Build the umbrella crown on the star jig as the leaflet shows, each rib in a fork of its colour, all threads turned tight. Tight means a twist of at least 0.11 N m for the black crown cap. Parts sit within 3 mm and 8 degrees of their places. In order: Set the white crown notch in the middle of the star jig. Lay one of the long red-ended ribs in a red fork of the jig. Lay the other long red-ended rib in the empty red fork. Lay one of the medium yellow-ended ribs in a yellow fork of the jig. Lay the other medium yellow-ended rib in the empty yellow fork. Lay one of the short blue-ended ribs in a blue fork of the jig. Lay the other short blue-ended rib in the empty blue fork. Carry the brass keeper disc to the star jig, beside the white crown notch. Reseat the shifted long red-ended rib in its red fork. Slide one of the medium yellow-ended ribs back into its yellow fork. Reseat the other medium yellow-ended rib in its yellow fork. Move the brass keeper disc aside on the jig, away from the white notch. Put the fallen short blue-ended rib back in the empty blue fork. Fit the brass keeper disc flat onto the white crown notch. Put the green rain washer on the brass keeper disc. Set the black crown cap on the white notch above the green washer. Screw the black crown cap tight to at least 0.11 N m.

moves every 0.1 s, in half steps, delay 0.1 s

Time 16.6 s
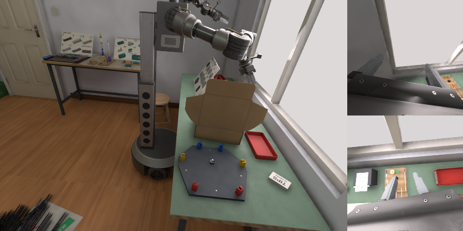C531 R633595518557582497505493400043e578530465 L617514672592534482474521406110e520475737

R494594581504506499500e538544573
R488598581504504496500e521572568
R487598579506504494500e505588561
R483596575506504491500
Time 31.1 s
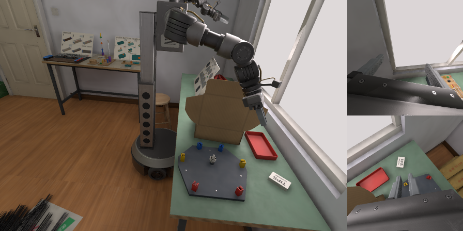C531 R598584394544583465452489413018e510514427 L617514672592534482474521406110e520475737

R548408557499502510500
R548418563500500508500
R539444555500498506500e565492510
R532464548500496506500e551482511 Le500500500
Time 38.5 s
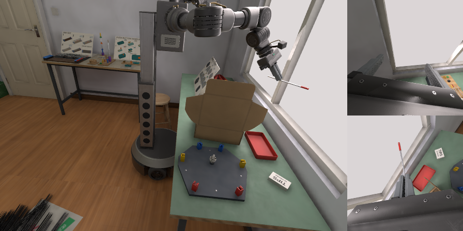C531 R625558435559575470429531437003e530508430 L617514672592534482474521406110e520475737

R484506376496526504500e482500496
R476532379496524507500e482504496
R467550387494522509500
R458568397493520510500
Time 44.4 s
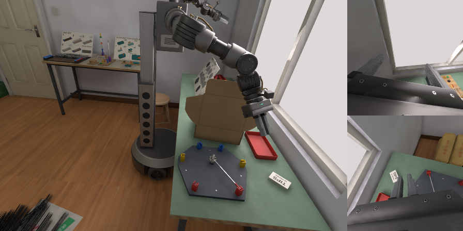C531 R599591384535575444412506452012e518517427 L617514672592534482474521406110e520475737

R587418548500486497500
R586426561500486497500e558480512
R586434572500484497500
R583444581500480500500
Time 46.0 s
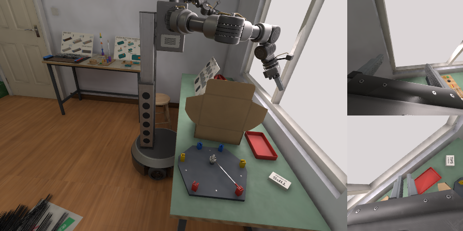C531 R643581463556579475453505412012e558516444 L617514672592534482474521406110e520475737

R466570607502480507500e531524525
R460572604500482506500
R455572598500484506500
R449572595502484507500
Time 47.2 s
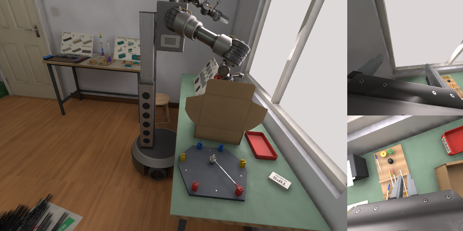C531 R609626523550586493487500401012e578545472 L617514672592534482474521406110e520475737

R449570559500490506500
R468560536500494503500
R483546514
R494528503
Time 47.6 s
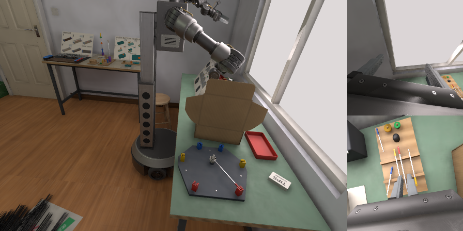C531 R600639534548588495493499400012e577555479 L617514672592534482474521406110e520475737

hold
hold
hold
hold
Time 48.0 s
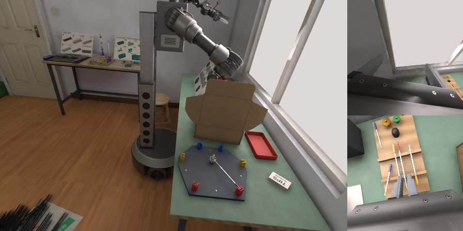C531 R600642534548588496493499400012e577556478 L617514672592534482474521406110e520475737

R501520501
R501538501
R500542500501498499500
R501534501501498499500e497504500
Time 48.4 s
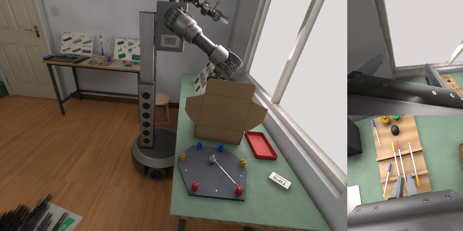C531 R600647535548588496493499400012e575558478 L617514672592534482474521406110e520475737

R500524500
R500514500
hold
hold
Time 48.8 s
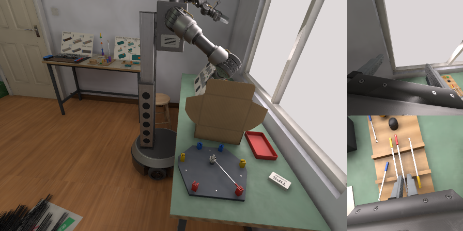C531 R600652534548588496494499400012e575559478 L617514672592534482474521406110e520475737

hold
R500500500500500500488
hold
hold
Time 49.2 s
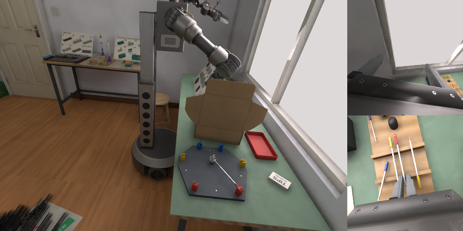C531 R600652534548588496494499400003e575558478 L617514672592534482474521406110e520475737

hold
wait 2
R500486500
R500468500
R506444494500502500500
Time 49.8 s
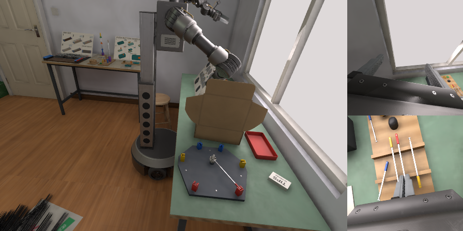C531 R600650535548588497494499400003e575558478 L617514672592534482474521406110e520475737

R513428487503504500500
R526414473506508500500
R536408460507510501500e512430462
R543404447510514501500
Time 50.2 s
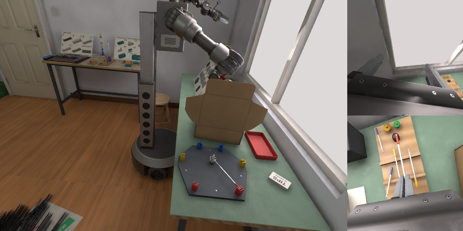C531 R604634531548588498490503401003e577548472 L617514672592534482474521406110e520475737

R546400439513516498500
R541402432514518497500
R537404427514520494500
R534406425515522493500
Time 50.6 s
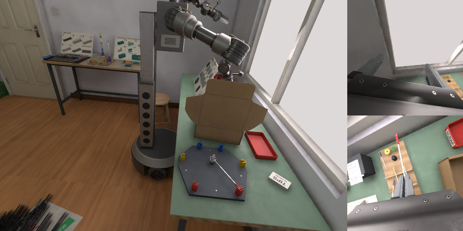C531 R612614518549587500479512403003e571533457 L617514672592534482474521406110e520475737

R533406420515522493500
R530408418514522491500
R527410412514524491500
R524414409514526491500e430450449
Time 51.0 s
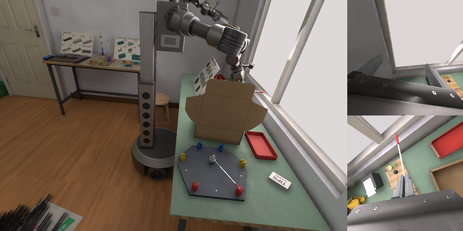C531 R619594501554584501464524410003e557522443 L617514672592534482474521406110e520475737

R523416405514528491500
R520420402513528490500
R518424398511530491500
R515430392511530491500
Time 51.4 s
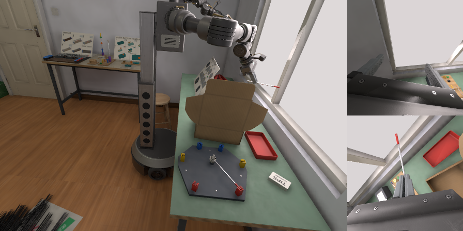C531 R623577481559580498449535421003e542514435 L617514672592534482474521406110e520475737

R513438389511530491500
R511444385510532493500
R510450381508534494500
R505460374504538496500
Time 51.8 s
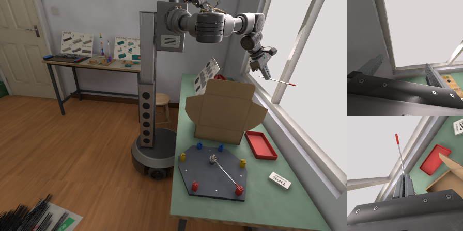C531 R625564457562578490435544438003e531512430 L617514672592534482474521406110e520475737

R501472370503540497500
R497490371503540500500
R490506370501540501500
R483522374501538504500e496498499
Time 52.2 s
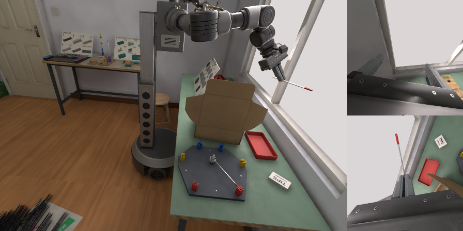C531 R625559430558578476421547460003e527512429 L617514672592534482474521406110e520475737

R477536380500538508500e504500501
R469552389500540511500e510506504
R459568399500538514500e516510504
R449578409502538516500e514514505
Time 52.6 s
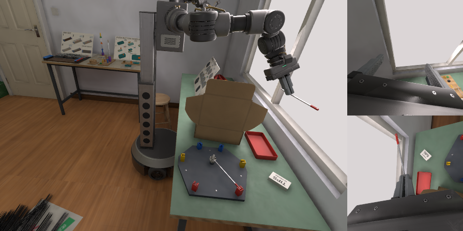C531 R619568406545581463411542485003e529512430 L617514672592534482474521406110e520475737

R442584419502536516500e516516504
R433590432503534517500
R424592443505534518500
R415594456505532518500
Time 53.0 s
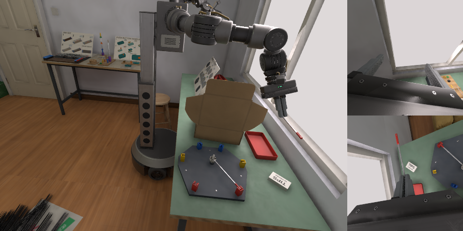C531 R607586389524586456405531509003e532516431 L617514672592534482474521406110e520475737

R412590467505530518500
R405588477506528517500
R402586486506528517500
R395584493505526518500
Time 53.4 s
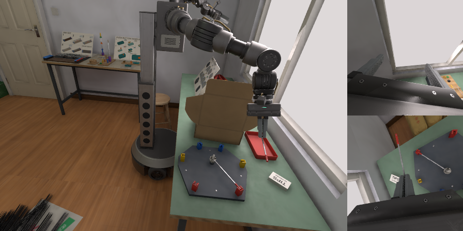C531 R588605383503590456407519531003e531522431 L617514672592534482474521406110e520475737

R393582502505524518500
R390578510503522517500
R390574516502522516500
R397568517500518514500
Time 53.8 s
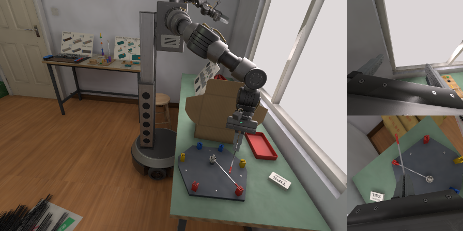C531 R565622384485590459412506547003e528527430 L617514672592534482474521406110e520475737

R410564518500516514500
R439560514500510508500e509520506
R469556509500506506500e520522511
R489550503e519530512
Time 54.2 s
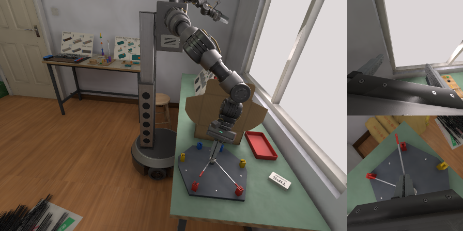C531 R549635386474588461417500555003e529532432 L617514672592534482474521406110e520475737

R499546501e517530514
R500534500e514522511
R500522500e507518507
Re500510503
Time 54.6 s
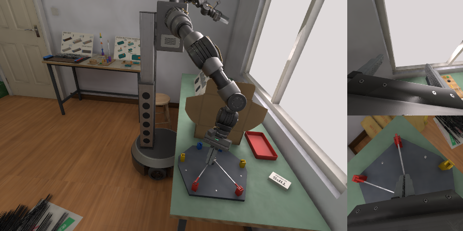C531 R548643387473588461417499556003e532537434 L617514672592534482474521406110e520475737

hold
hold
R500500500
hold
R503502503499498499500
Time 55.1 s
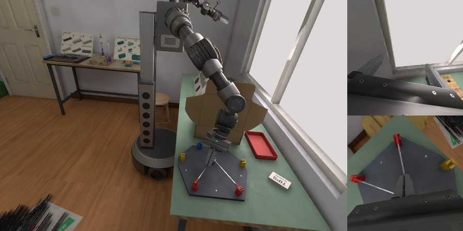C531 R548644387473588461417499556003e532538434 L617514672592534482474521406110e520475737

R504502504
R501506504499500499500
R500510503
R500512500
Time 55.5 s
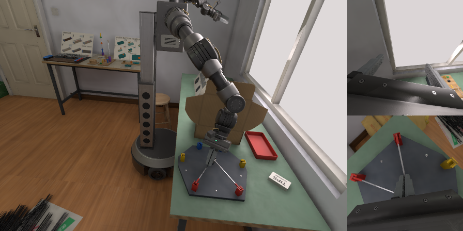C531 R549645387474588460417500556003e532538434 L617514672592534482474521406110e520475737

R500510500
R501506501
hold
hold
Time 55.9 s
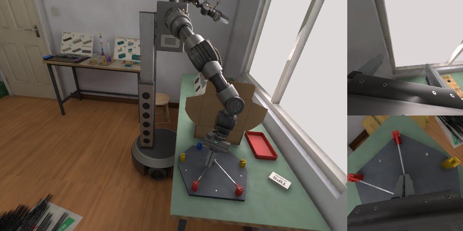C531 R549647387473588460417500556003e532540435 L617514672592534482474521406110e520475737

R500500500501500499512
hold
hold
hold
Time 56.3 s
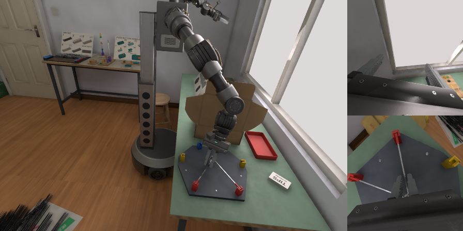C531 R549647387474588460417501556015e532539434 L617514672592534482474521406110e520475737

R500498500
R500486500
R501470499
R511448497499496499500
R524432493497494497503
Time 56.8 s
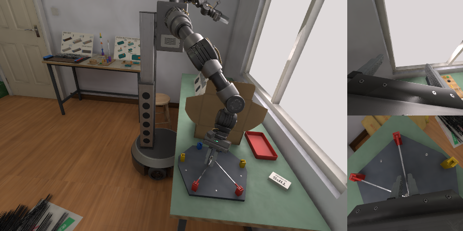C531 R549643387474588460417501555015e530535433 L617514672592534482474521406110e520475737

R554426485496488493500
R580424478494482489500
R599424476494476486500
R604424479494474486500
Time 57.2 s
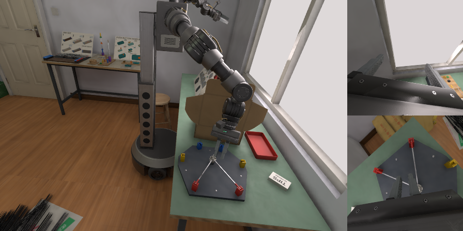C531 R562627384484588455412508546018e528528431 L617514672592534482474521406110e520475737

R607420484493472485500
R605416490491474486500
R602412499493474487500e516472501
R601412506494474489500e516470501
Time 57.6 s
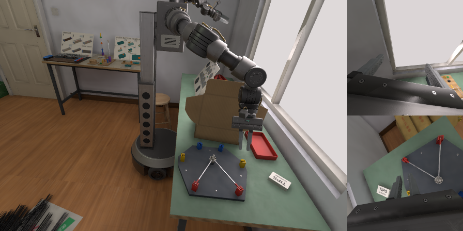C531 R584610381502586450406519528018e530522431 L617514672592534482474521406110e520475737

R598412514494472489500
R595412520493472490500
R591414530493472490500
R591414538493470490500
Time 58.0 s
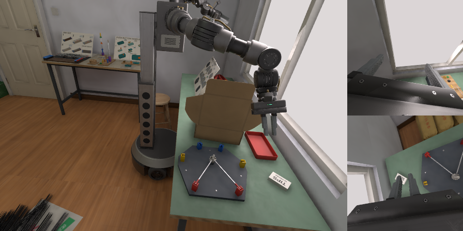C531 R604592384519584448404526508018e534517431 L617514672592534482474521406110e520475737

R588418550493468493500
R583424558493468493500
R582430568493468493500
R578440578491466494500
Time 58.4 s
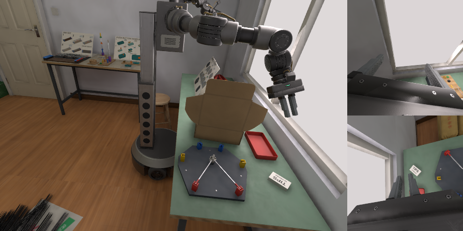C531 R622575395535579450406531484018e538514433 L617514672592534482474521406110e520475737

R571450591491464497500
R562462600491462497500e523482508
R554476608491462497500
R546490617493462499500
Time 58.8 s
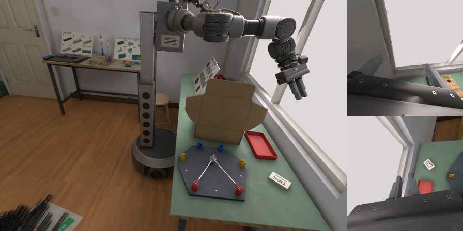C531 R637565414549575457415532458018e543510435 L617514672592534482474521406110e520475737

R536504624494462500500
R527516627494462503500
R515528626494466503500
R507534627496466501500
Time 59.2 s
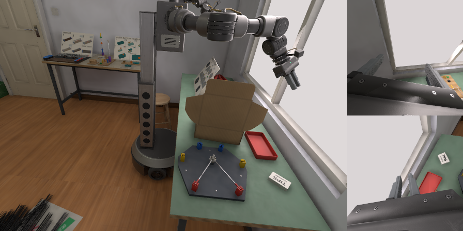C531 R644567440559574468429528435018e548512438 L617514672592534482474521406110e520475737

R498542626497466503500e523510514
R489546623496468504500
R482552622496470504500
R476556619499472504500
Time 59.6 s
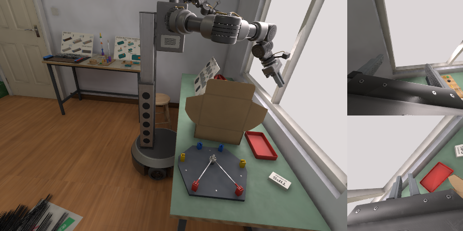C531 R643576467564574479446524420018e554515441 L617514672592534482474521406110e520475737

R473562614499474504500
R469562609497474503500
R465564605497476503500
R458568604496478504500e540534536
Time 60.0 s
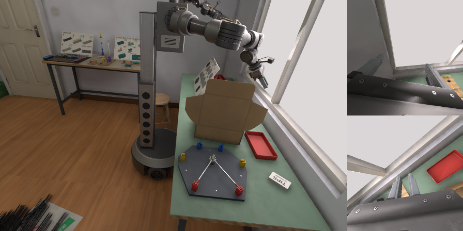C531 R637588490565576490461521410018e561522446 L617514672592534482474521406110e520475737

R455570601494478503500e540538539
R452572598493478502500e539546543
R450576591492480500500e537554548
R449578587492482500500
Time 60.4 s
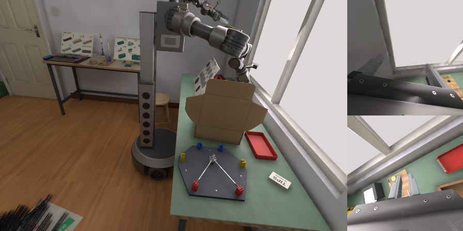C531 R628603511564576497476516404018e570531456 L617514672592534482474521406110e520475737

R446580581490484499500
R442582580487486499500
R442584572486486497500
R444584566486488497500e519570575
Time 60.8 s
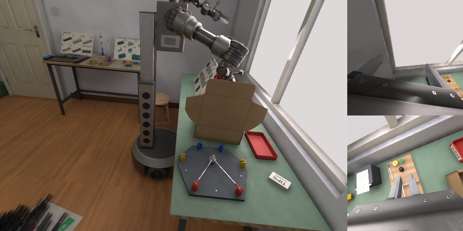C531 R616620528565576498487508401018e576547470 L617514672592534482474521406110e520475737

R451586553487490499500e522546575
R467578540490492499500e529520570
R480562520e529498553
R493540507e523490536
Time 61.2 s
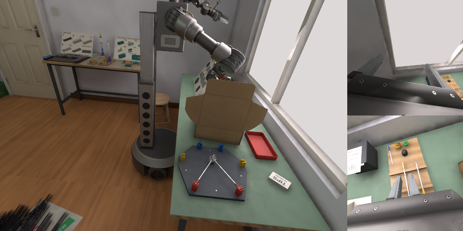C531 R608638539567575496494500400018e582553484 L617514672592534482474521406110e520475737

R500518500500500500500e513490518
hold
hold
hold
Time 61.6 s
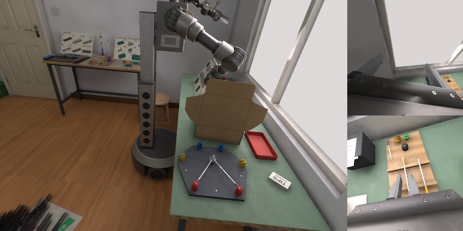C531 R607641539567574495494499400018e583552486 L617514672592534482474521406110e520475737

R499520501
R499540501
R500542500
R500534500
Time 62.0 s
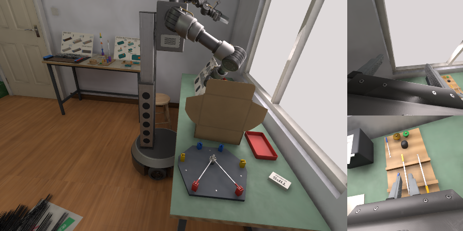C531 R607647539567574495494499400018e585551492 L617514672592534482474521406110e520475737

R497524500
R497514500
R499506499
hold
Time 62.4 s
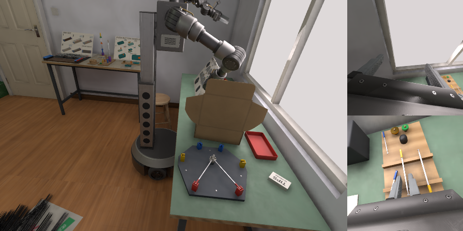C531 R607651539567574495494499400018e586552495 L617514672592534482474521406110e520475737

hold
R500500500500500500482
hold
hold
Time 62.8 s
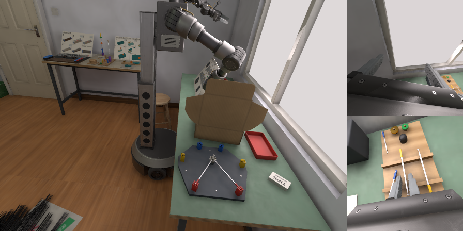C531 R607651539567574495494499400005e586552495 L617514672592534482474521406110e520475737

hold
hold
hold
R500486500
R501468499
